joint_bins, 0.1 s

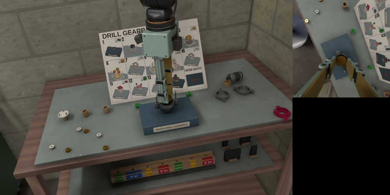R joints 41 44 109 0 28 -102, 584 -490 133, 0 0 -100, 87 -50 0, 41. Torso joints 164. Camera -162 -364 637, 82 -6 -56, -15 -98 -11

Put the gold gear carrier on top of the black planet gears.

128 128 128 128 128 128 49 128
